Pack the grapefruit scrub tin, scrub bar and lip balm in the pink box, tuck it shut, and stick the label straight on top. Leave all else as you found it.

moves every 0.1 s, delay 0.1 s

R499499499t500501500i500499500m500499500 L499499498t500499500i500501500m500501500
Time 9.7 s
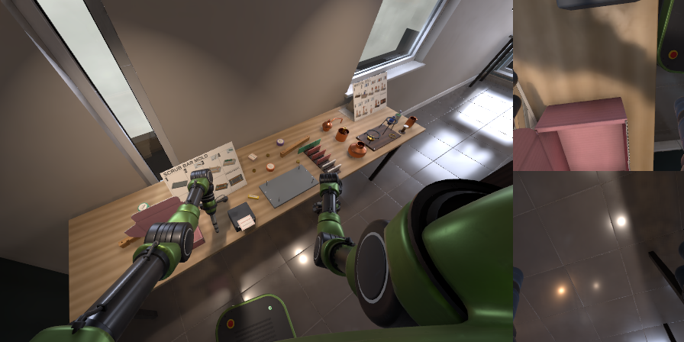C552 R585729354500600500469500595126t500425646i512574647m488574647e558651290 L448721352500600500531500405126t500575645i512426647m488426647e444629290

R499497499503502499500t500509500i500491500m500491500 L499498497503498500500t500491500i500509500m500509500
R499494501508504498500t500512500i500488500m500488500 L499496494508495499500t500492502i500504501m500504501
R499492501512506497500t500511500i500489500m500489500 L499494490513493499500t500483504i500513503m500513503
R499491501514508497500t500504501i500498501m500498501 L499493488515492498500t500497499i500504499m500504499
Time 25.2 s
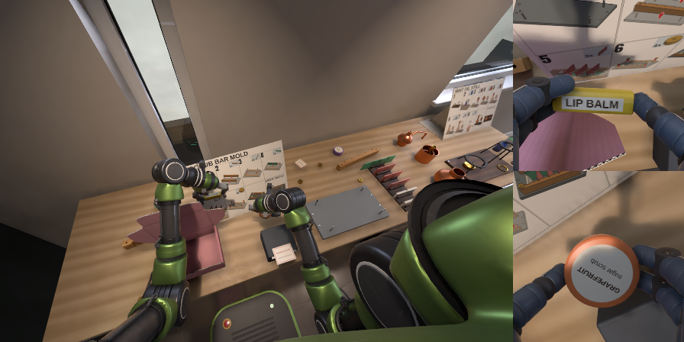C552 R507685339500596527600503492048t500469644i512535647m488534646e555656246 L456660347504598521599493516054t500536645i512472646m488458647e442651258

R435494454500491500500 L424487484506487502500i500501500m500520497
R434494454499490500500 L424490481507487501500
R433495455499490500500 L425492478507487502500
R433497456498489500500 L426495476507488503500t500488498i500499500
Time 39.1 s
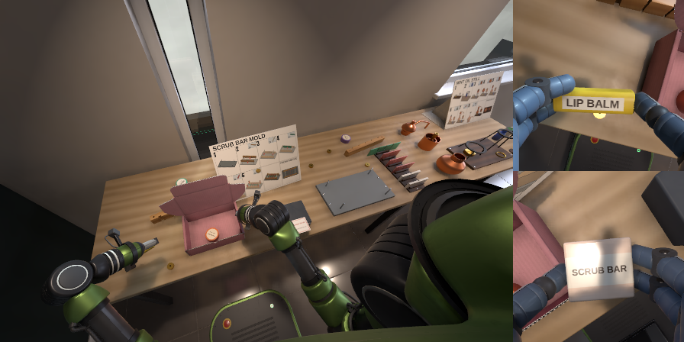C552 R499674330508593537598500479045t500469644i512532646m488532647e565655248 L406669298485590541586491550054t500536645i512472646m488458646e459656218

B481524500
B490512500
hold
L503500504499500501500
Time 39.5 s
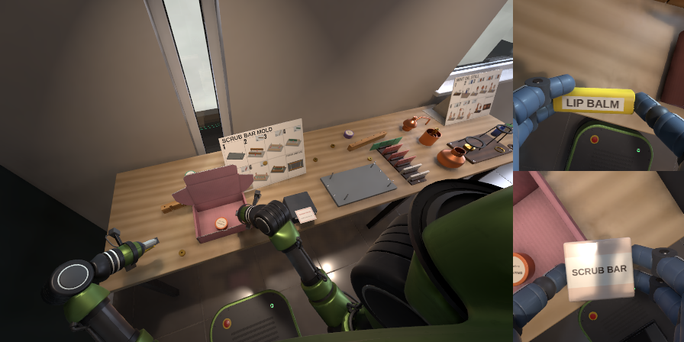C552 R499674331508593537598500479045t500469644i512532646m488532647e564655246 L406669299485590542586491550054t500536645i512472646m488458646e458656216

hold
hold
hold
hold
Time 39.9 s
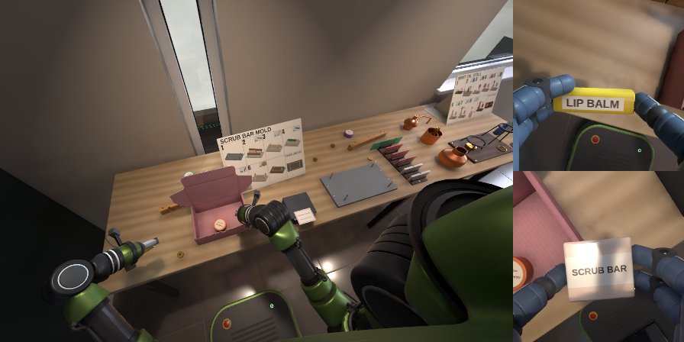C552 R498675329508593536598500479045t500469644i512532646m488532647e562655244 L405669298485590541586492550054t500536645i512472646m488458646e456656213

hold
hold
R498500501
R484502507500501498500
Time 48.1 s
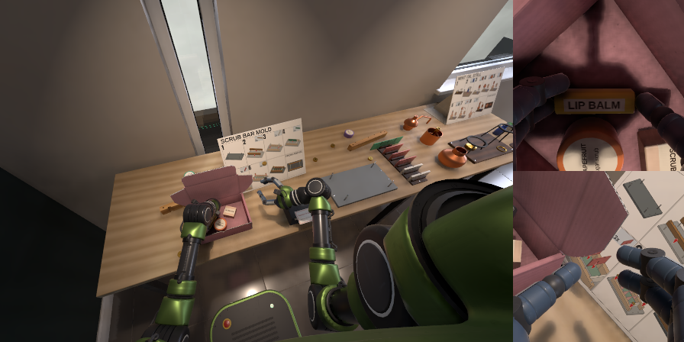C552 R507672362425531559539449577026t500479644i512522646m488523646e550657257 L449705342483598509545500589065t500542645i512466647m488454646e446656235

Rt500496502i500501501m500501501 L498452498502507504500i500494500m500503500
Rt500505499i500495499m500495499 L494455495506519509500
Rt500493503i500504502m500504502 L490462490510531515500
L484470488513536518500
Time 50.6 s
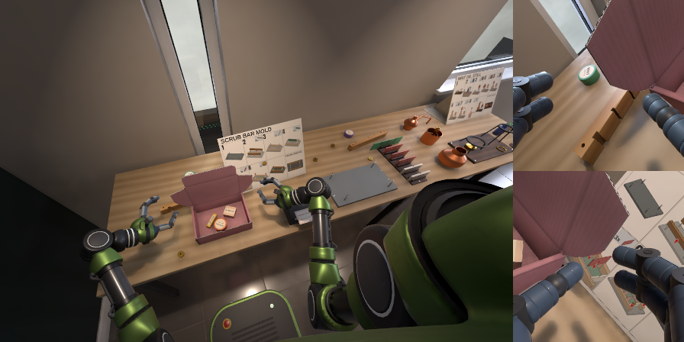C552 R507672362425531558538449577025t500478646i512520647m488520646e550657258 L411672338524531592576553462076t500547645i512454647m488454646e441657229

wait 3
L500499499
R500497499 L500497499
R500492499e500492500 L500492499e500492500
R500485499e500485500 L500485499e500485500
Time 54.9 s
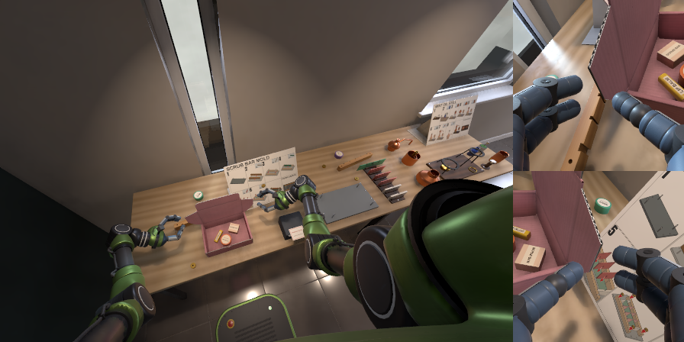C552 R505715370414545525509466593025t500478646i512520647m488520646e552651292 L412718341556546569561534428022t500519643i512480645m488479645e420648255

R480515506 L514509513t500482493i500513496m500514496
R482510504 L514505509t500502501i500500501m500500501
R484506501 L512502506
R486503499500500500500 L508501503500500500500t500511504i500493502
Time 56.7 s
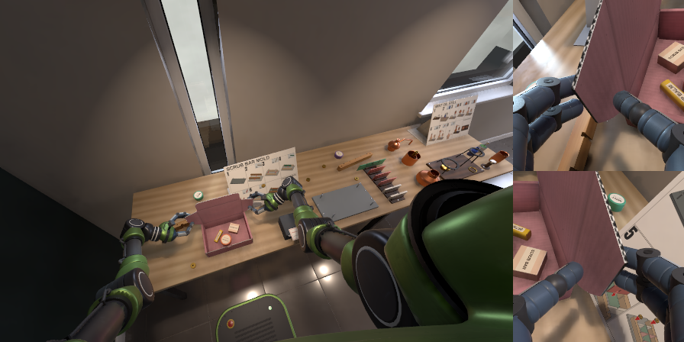C552 R494723371414547521505467594025t500478646i512520647m488520646e547646302 L419723347556547568560533427024t500521646i512480647m488480647e419645261

R500499498t500505500i500495500m500495500 Lt500495500i500505500
Rt500505500i500495500 L501499497t500495500i500505500m500506500
Rt500505500i500495500m500495500 Lt500495500i500505500m500506500
R501499498t500505500i500495500m500495500 Lt500495500i500505500m500506500
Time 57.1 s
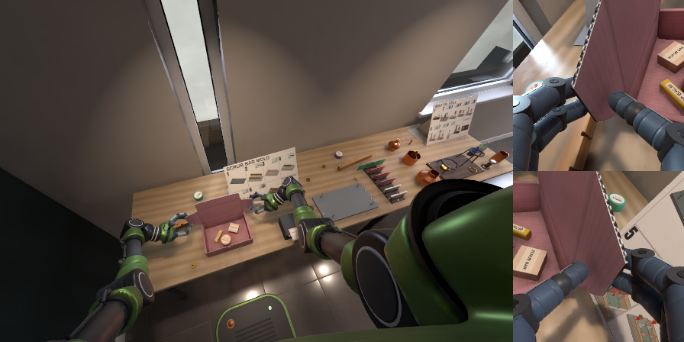C552 R494723371414547521505467594015t500483646i512516647m488516646e547646301 L419723346556547568560533427015t500516646i512484647m488485647e419645261

Rt500505500i500495500m500495500 Lt500495500i500505500m500506500
Rt500505500i500495500m500495500 Lt500495500i500505500m500506500
Rt500505500i500495500m500495500 Lt500495500i500505500m500506500
Rt500505500i500495500m500495500 Lt500495500i500505500
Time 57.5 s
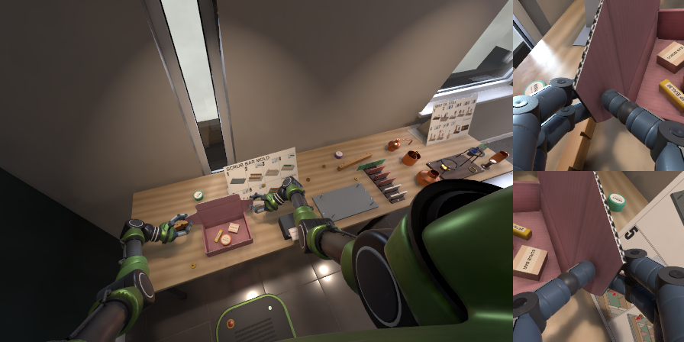C552 R494723371414547521505467594004t500489646i512511647m488510647e547646301 L419723346556547568560533427003t500511646i512489647m488492647e419646261

Rt500500499i500499500m500495500 Lt500494497i500505498m500506497
Rt500507497i500494497m500496498 Lt500482490i500514493m500515492
R500499498500501500500t500519490i500484492m500486493 L501499499500499500500t500472481i500523487m500524486
R500500493499504500500t500530481i500476486m500479487 L503499495500495499500t500470479i500525486m500526485
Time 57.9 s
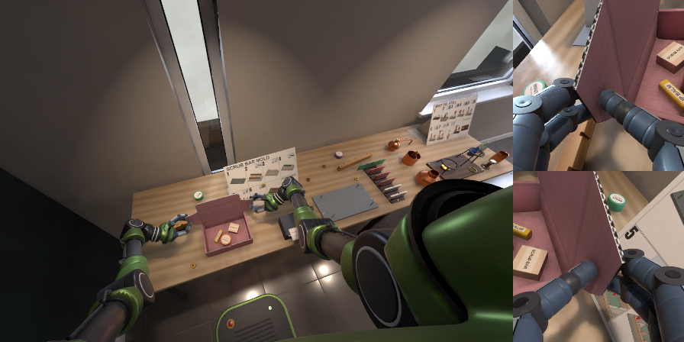C552 R494723371414547521505467594000t500491645i512509647m488507647e547646301 L419723346557547568560533427000t500508645i512491647m488494647e419646261

R501499487498509501500t500531479i500474485m500476486 L506498489499491498500i500525486m500526485
R500499481497515501500 L510499484498485497500t500472482
R499499477496520502500t500528481 L515498482498480497500m500527484
R495498476496523502500t500528482m500476486 L518499484499477496500
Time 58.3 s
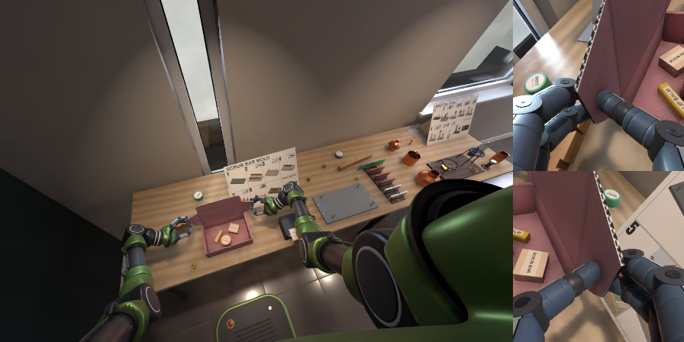C552 R494723367417547530517469594000t500494643i512508646m488507646e548651292 L421723343549548573569530434000t500506643i512492646m488493647e425650252

R491499477497523503500 L521499486499476495500
R487500479497523504500 L523500490500477495500
R485502480498523505500 L524501492501477495500i500526485m500525485
R484503480500523506500t500527483i500472485m500478488 L525503494503477495500i500527485m500523487
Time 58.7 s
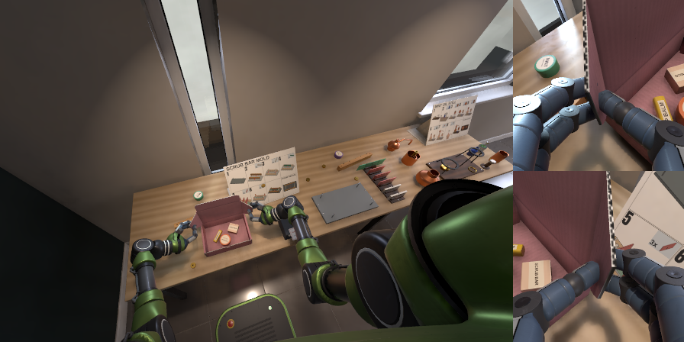C552 R492723361427547550544474586000t500494643i512510646m488505645e549656272 L426723339528547584586526457000t500507644i512490646m488496645e437656237

R483504479502522507500 L526504494505478495500
R482506478504520508500 L528506493508480496500
R483509478505518509500t500528482i500470484m500481490 L528509491510483497500t500471481i500529485m500521489
R487514478507512509500 L524514488511488498500
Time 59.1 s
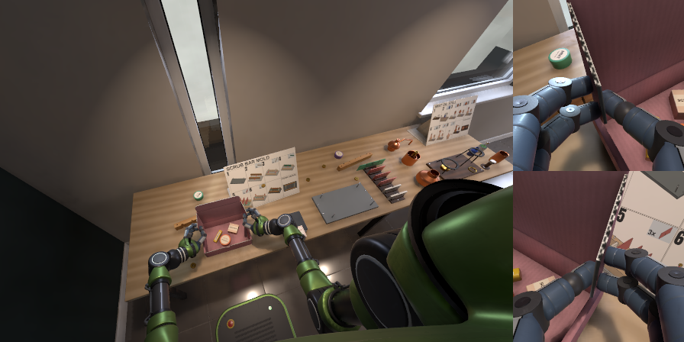C552 R487724355441540570568478570000t500493644i512512647m488504644e551657256 L433724338506540591596522484000t500508645i512488646m488496645e446657223

R493519478508506508500t500530479i500470485m500479488 L519519486512494499500t500470480i500529486m500523487
R498524480510501506500 L514524485512500500500
R500527482510498506500 L511527485512502500500
R502528486510499506500 L507528487511501501500
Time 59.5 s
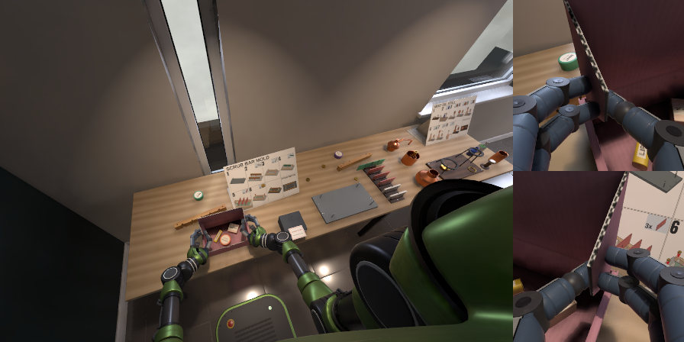C552 R486729350446525580578479559000t500493645i512513647m488505645e552657253 L437729334496525597598522498000t500508645i512487647m488495646e448657219

R503527489509502506500 L504527489510498501500
R504522493507506504500 L501521492507495501500
R505515497504509501500 L499514495504492501500
R504508499501507500500t500529481i500473487m500477487 L499507497501494501500t500471480i500527487m500525485
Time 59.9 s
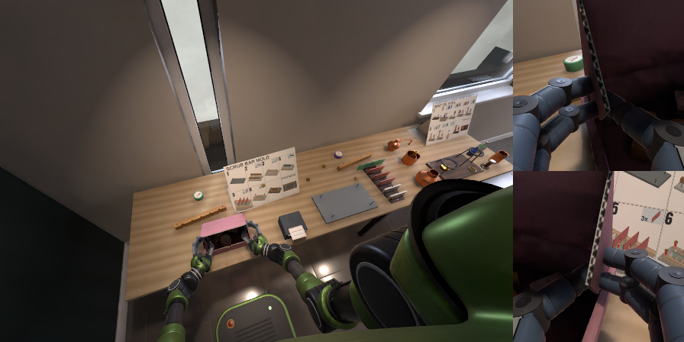C552 R489736346449511585582478552000t500494644i512510646m488506645e550657259 L437736329490513599597522507000t500507644i512489646m488495646e445657224

L500504498500497501500
hold
hold
L500503499i500524488
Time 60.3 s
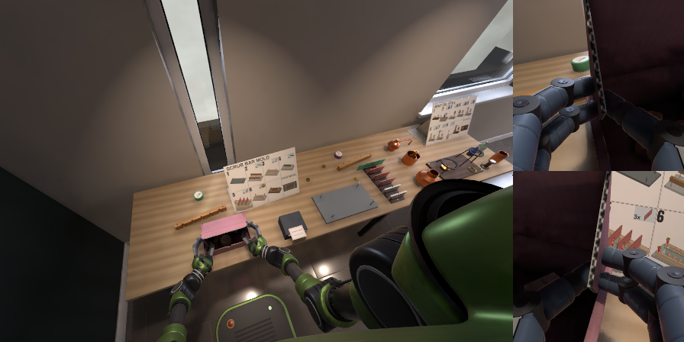C552 R489737346453510588585478548000t500493644i512509646m488505645e550657260 L437737329486511598597523511000t500507644i512491646m488495646e445657225

Rt500523486i500481492m500483491
R502504499t500508496i500493498m500494497
R503504498t500499500i500501500m500501500
Rt500498500i500502500m500502500
R503501497t500498500i500503500m500504500
R506495489498501498500t500498499i500504500m500505500
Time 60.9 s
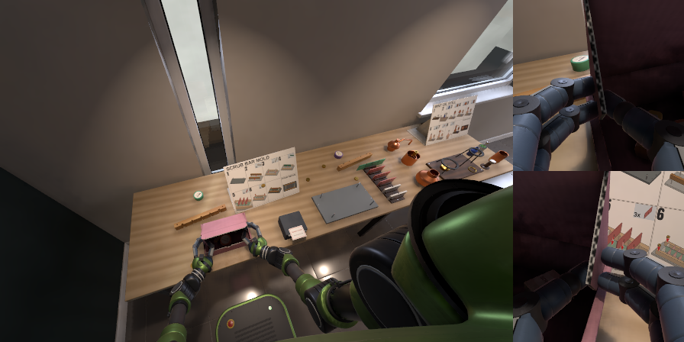C552 R489738346453511587585478548001t500489645i512511646m488506645e550657260 L437737329486511598597523511000t500507644i512490646m488495646e445657225

R511488479496501497500t500488499i500512500m500514501
R515480468495502496500t500480499i500516500m500519501
R517472462493502495500t500481500i500513500m500516501
R515460456491503494500t500492500
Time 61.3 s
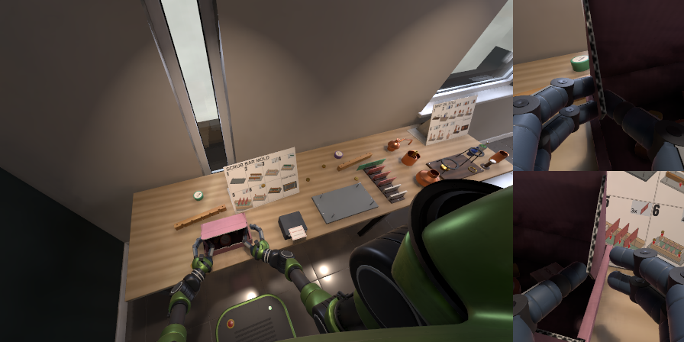C552 R493735340454517587585478548024t500478645i512521646m488518646e555656247 L437737329486511598597523511000t500507644i512490646m488495646e445657225

R513449453490503493500
R507443458490503494500m500502500
R501444467491503494500t500502500
R493447477492503495500
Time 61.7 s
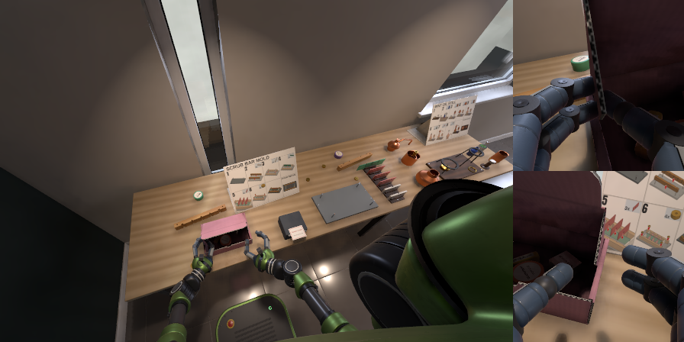C552 R497720324459531586584476549041t500470645i512528646m488527646e570648224 L437737329486511598597523511000t500507644i512490646m488495646e445657225

R484452488493503496500 Lm500526484
R476456498494503497500
R472460505494503497500
R465465516492503495500
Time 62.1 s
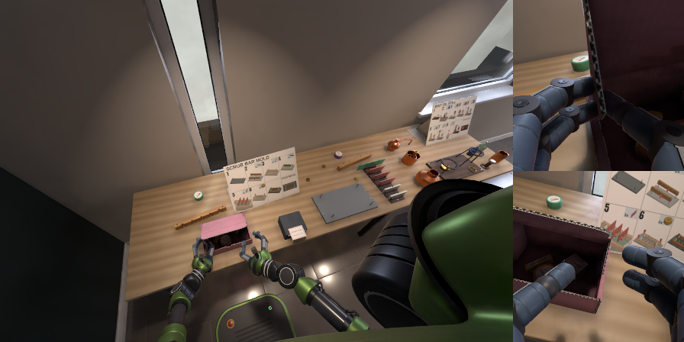C552 R493703318464541584584476548040t500471645i512528646m488528646e585643225 L436737329486511598597523511000t500507644i512490646m488495646e444657225

R458470529489504493500
R456479540489505493500
R460488544490505494500
R469498542493503495500
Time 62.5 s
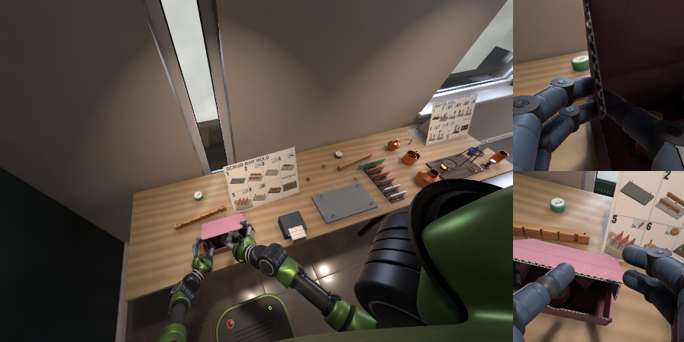C552 R479692327470552580584475548040t500471645i512528646m488528646e577650237 L436737329486511598597523511000t500507644i512490646m488495646e444657225

R477505537
R487512522
R495517505
R502520489
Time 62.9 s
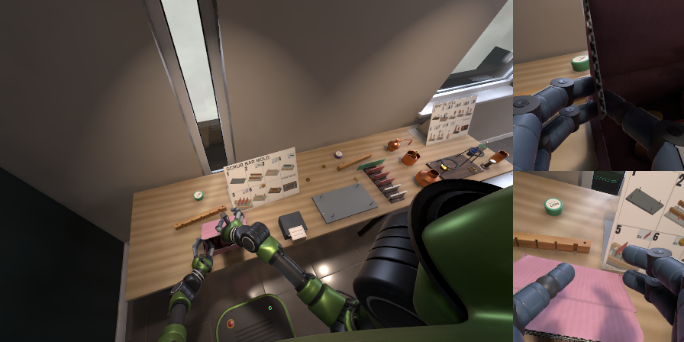C552 R470693339475558577585475547040t500471645i512528646m488528646e563655247 L437737329486511598597523511000t500507644i512490646m488495646e445657225

R506520479 Li500523489
R508519474501500501500
R509519473503500501500
R508522476507499502500
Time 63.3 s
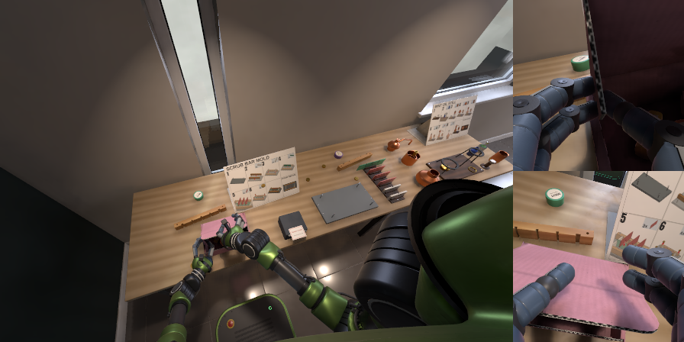C552 R472700334475558577585475547040t500471645i512528646m488528646e567654245 L437737329486511598597523511000t500507644i512490646m488495646e445657225

R507526480511499502500
R505527486509494495500t500499501
R501525493505489484500t500499501 L500501500499500500500
R497520501500484475500
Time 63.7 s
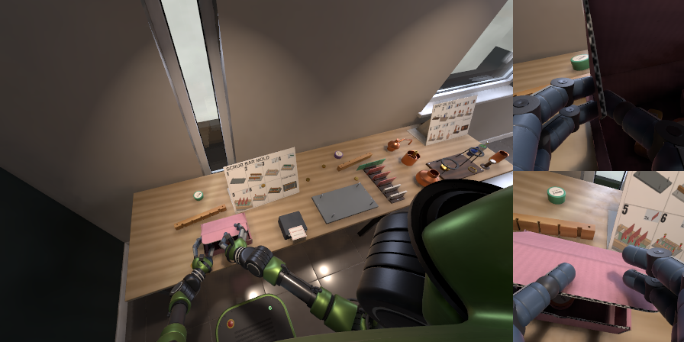C552 R474707327473550582584471546039t500471645i512528646m488528646e573653244 L437738329486511598597523511000t500507644i512490646m488495646e445657225

R495515506497481469500t500499501 L500500500
R493511508495479467500
R492509509493478467500t500498501
R492508509492477468500
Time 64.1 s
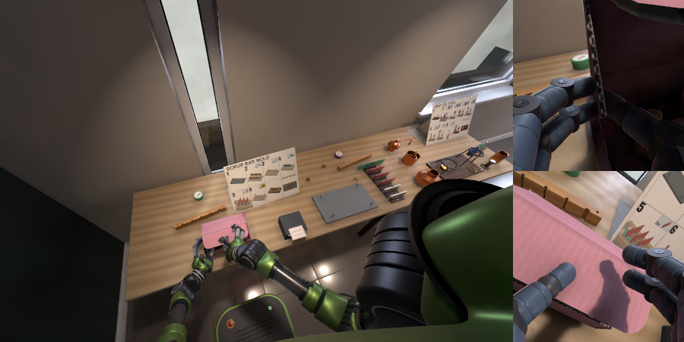C552 R472713328473560576559448562038t500472645i512528646m488528646e566655247 L437738329486511598597523512000t500507644i512490646m488495646e445657225

R491509509490476469500t500497501
R491510509489474471500
R490510509488474472500t500496501 Lm500527483
R489513510486474474500
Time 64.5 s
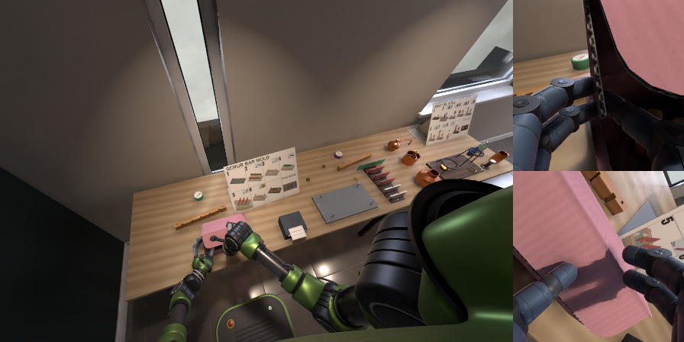C552 R469716330478576561517441579038t500473645i512528646m488528646e552657257 L437738329486511598597523512000t500507644i512490646m488495646e445657225

R488516512484474476500t500496501
R489517514484480482500
R492515515486488488500t500497500
R496511511490495493500
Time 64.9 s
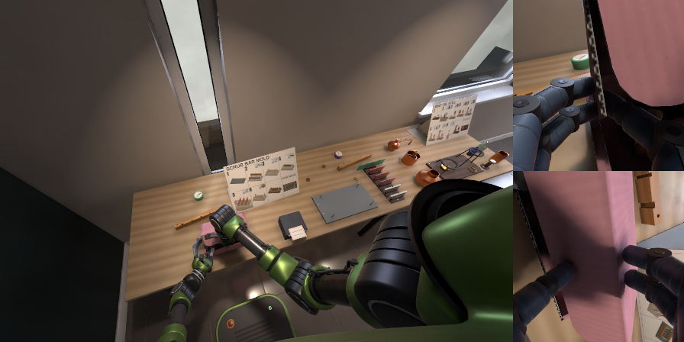C552 R465722334485590541477456587042t500469646i512528646m488529646e535655271 L437738329486511598597523512000t500507644i512490646m488495646e445657225

Ri500501500m500500501
Rt500507499i500497500m500497500
Rt500509498m500496499
Ri500495500
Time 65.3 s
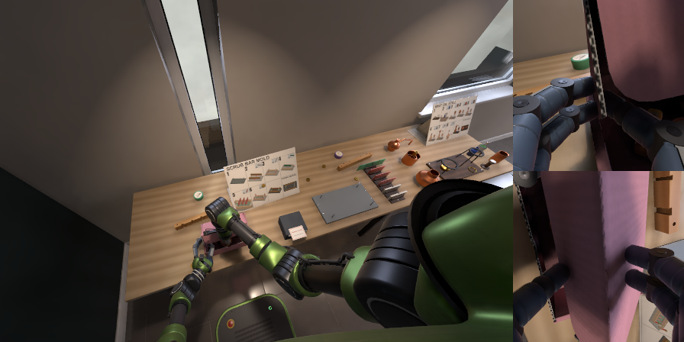C552 R464724336489594533470466589045t500468646i512530646m488530647e529653277 L437738329486511598597523512000t500507644i512490646m488495646e445657225

Rm500495499
Rt500506499i500494499
Lt500475484i500519492m500523486
R501501500m500495499 Lt500489494i500508497m500510495
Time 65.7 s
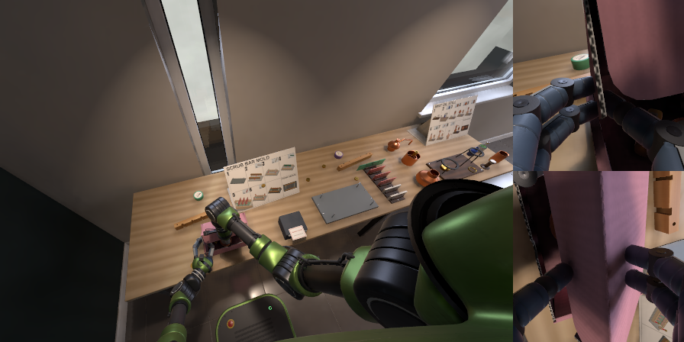C552 R464724336489594533470465589042t500470645i512529646m488529646e529653277 L437738329486511598597523512000t500507644i512490646m488495646e445657225

L500500498t500501500i500499500m500499500
Lt500502500i500498500m500498500
L500500498t500502500i500497500m500497500
L502500492t500503500i500496500m500496500
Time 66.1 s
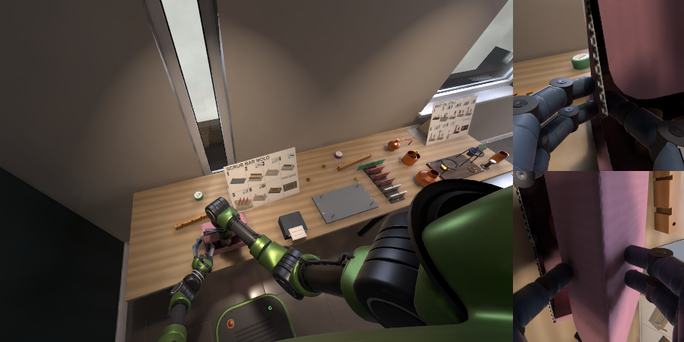C552 R464725336489594533470465589041t500470645i512529646m488529646e529653277 L437738328486512598597523511002t500510645i512489646m488494646e445657225

L505500484t500505500i500495500m500492500
L508500474t500505500i500498500
R501500500500500500500 L510500468
R501505498503500501500 L507499465
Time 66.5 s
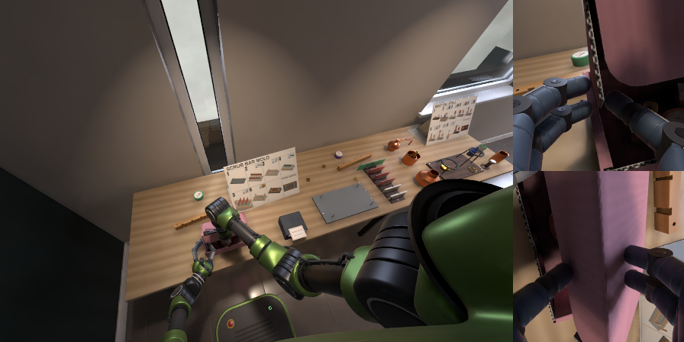C552 R464725336489594533470465589041t500470645i512529646m488529646e529653277 L438738324486512598597523511012t500515645i512485646m488487646e447657220

R503510494508500503500 L502498464
R504518490514500505500 L488493465
R505522488518500506500 L473489467
R504522489517500506500 L460485470
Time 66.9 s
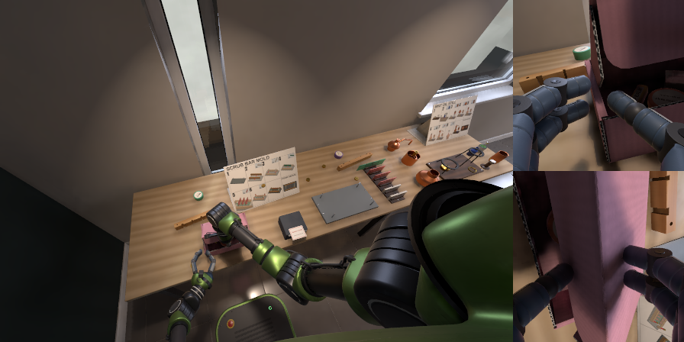C552 R464727335487590541472457586040t500471645i512528646m488528646e533654273 L439737312486512598597523511014t500516645i512485646m488485646e452656211

R504519492514500505500 L454485473
R502513496509500503500 L456486478
L462488483
L475492489
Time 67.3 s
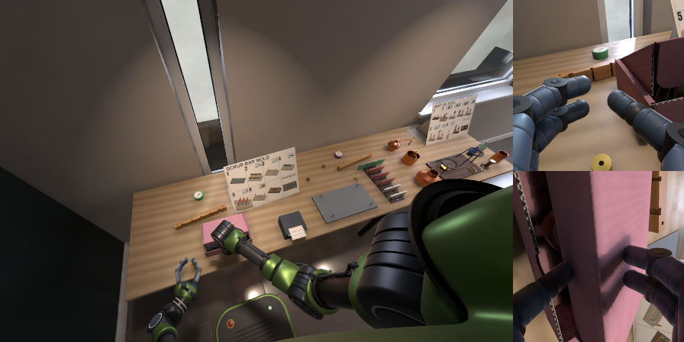C552 R465734332482581556475441577040t500471645i512528646m488528646e539656267 L424732302486512598597523511014t500516645i512485646m488485646e460655215

R501501500
hold
L500499499
hold
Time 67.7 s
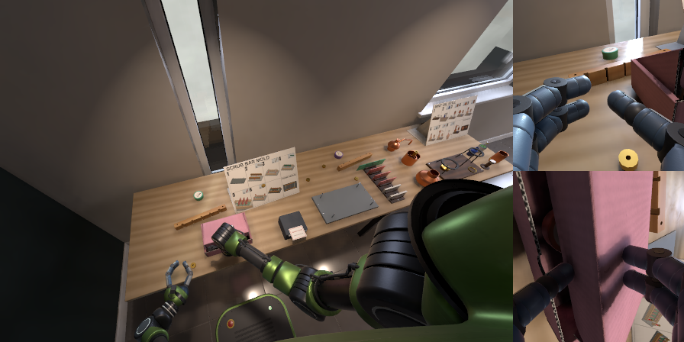C552 R465734332481580557475440576039t500471645i512528646m488528646e540656266 L418730299486512598597523511014t500516645i512485646m488485646e461655217

hold
R501500498494500498500
R502500496486500496500
R504501491477500493500t500504499
R505504487472500491500t500503500m500495499
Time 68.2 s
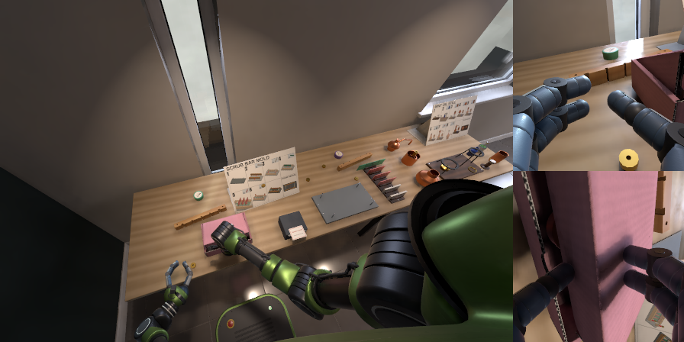C552 R465734331483583552474445579040t500471645i512529646m488528646e538656267 L418730299486512598597523511014t500516645i512485646m488485646e461655217

R505509485474500492500
R505515486480500493500t500504500m500496500
R504517490488500496500
R503516493494500498500t500498501i500500501m500500501
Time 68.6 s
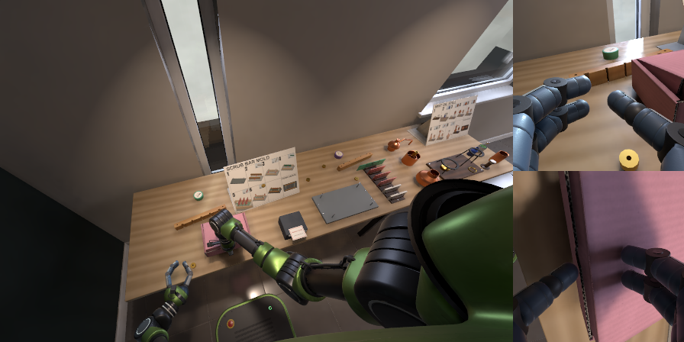C552 R467737326491596526470473591034t500475645i512526646m488526646e531653275 L418730299486512598597523511014t500516645i512485646m488485646e461655217

R502511496
R501506498i500501501
Rt500499500m500498500
hold
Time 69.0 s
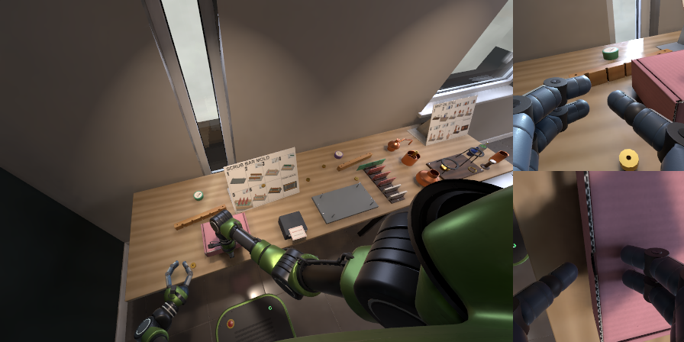C552 R468742324493598521469478593036t500473646i512527647m488527647e528653277 L418730299486512598597523511014t500516645i512485646m488485646e461655217

hold
R501488500t500505500i500495500m500494500 L513495513498501498500t500496500i500504500m500504500
R501475500499502501500 L527490526496502496500
R505464503497509507500t500505500i500495500m500494500 L540484539494503494500t500496500m500504500
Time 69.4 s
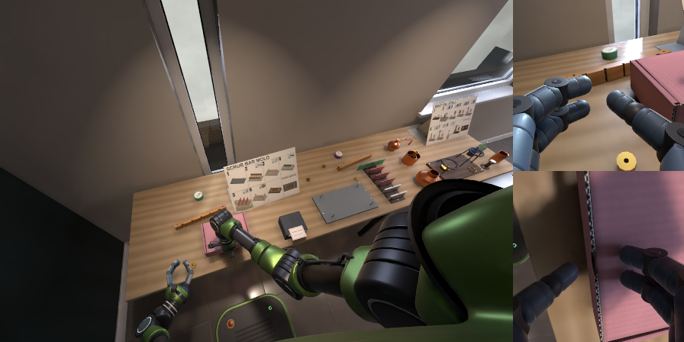C552 R468740324493598520469479593032t500475646i512524647m488524647e529653277 L420730301487514598597522510011t500515645i512487646m488487646e461655216

R511462505495517514500t500508497i500494498m500494498 L547481544493503493500t500496500i500504500m500505500
R523464511493525520500t500503499i500498499m500497499 L551479549492503493500t500496500
R533467516492530523500t500499500i500499500m500499500 L554478551491503492500t500496500i500504500m500505500
R544470523492533525500i500501501m500501501 L555477553491503492500t500496500i500504500m500505500
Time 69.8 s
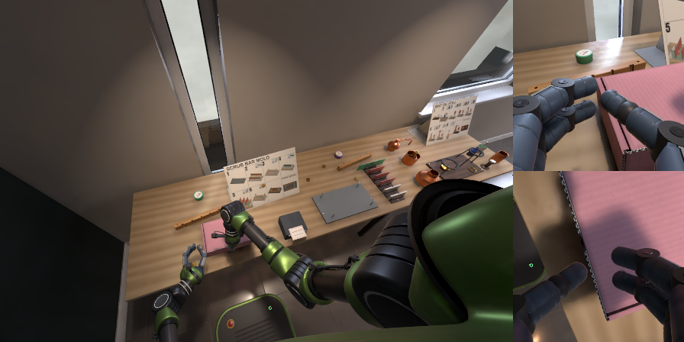C552 R472727327481597517493482598020t500482644i512519646m488519646e537655273 L435724317491523597599515506001t500510645i512491646m488492647e458654205

R552473528492535526500t500498501 L556476553490502492500t500496500i500504500
R558476531493535526500 L557476553490502492500t500499500i500501500m500501500
R562478533494535525500 L557475553489501492500t500490495i500508497m500509496
R564481533495534525500 L556474553489501492500t500479488i500516492m500518491
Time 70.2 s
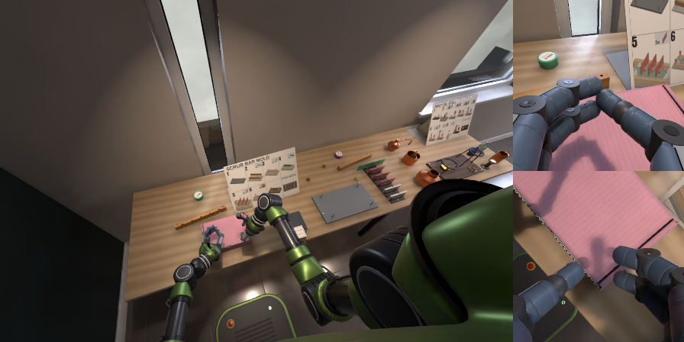C552 R489718336459589519537497593024t500479645i512520647m488520647e548657263 L454717336496536593600506502000t500506645i512494646m488495647e448655206

R565482534496534525500 L556473552489500492500t500470479i500524486m500525485
R565484533497534526500 L556474551488500492500t500473481
R565485534498534526500 L556474551488499492500
R565486533499534527500 L556474551487498492500t500479485i500518489m500519488
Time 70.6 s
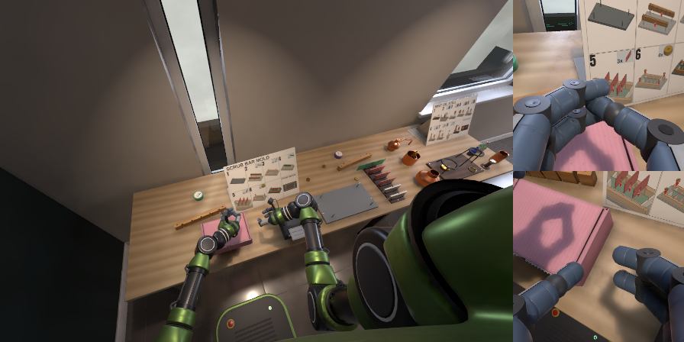C552 R511711349444575534568519571024t500479645i512520647m488520647e550657257 L474708355499549587600497503000t500498641i512500643m488502644e444657221

R564487533500534528500 L555475551487498492500
R563488532501533529500 L555474552486497492500
R561488532502532530500 L555475551486496492500
R554490528503528528500 L555474551486495492500
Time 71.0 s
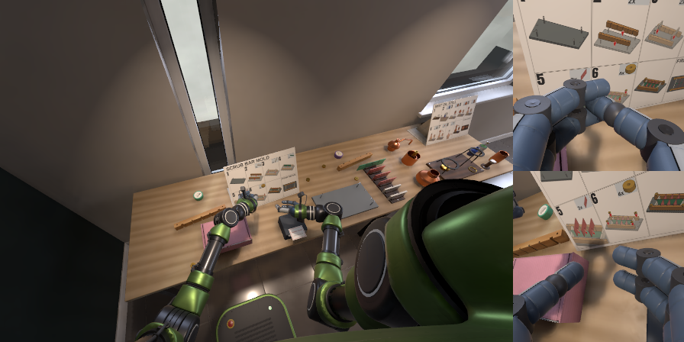C552 R533706361439555557579546540024t500479645i512520647m488520647e550657259 L493700373502562579599488507000t500498641i512500643m488502643e450655243

R545491523503524523500 L554475550486495491500
R530494514502516515500 L548477545487495492500
L540480537488496493500
R504498501 L525486523
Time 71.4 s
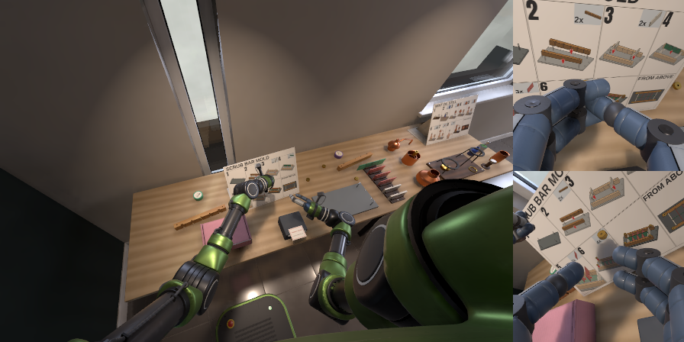C552 R547703369444538573573565522024t500479645i512520647m488520647e552657263 L511692390504574568597481516000t500498641i512500643m488502643e460645267

L512492510496499497500
hold
hold
hold
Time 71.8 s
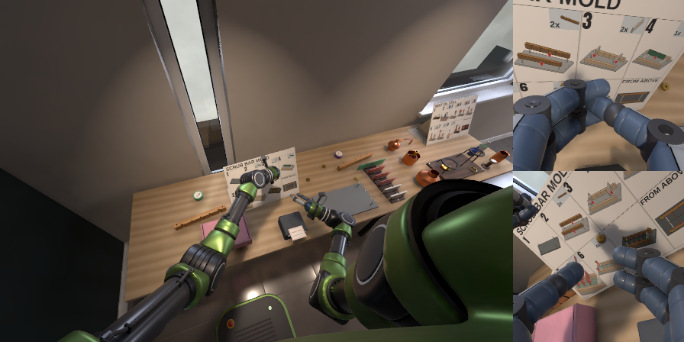C552 R548703369445538574573565521024t500479645i512520647m488520647e552657263 L517690395505577564596478519000t500498641i512500643m488502643e465638276

hold
hold
R499500499
R498500499 L498500499
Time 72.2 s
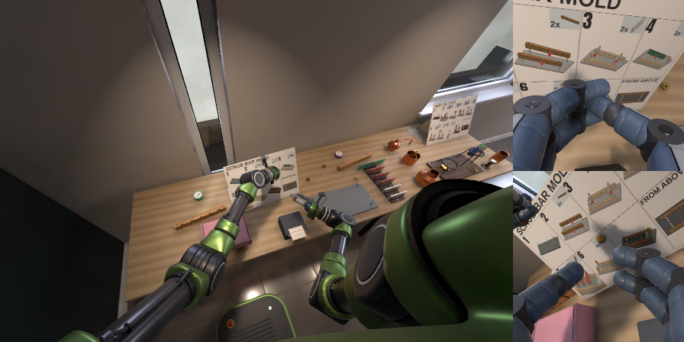C552 R548703369445538574573565521024t500479645i512520647m488520647e552657263 L517690395505577564596478519000t500498641i512500643m488502643e465638276

hold
hold
R499499499
hold
hold
